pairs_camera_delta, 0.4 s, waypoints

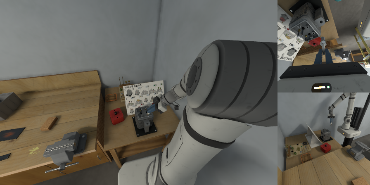R 72 117 613, -63 54 56, -12 64 -76, 10. Base. Camera 785, 0 -77 -64

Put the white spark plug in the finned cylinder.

position x=+1 y=+41 z=+38 rotation rx=-0.1 ry=+0.0 rz=+0.0 grip=-10 | base forward=+0 left=+0 turn_left=+0.0
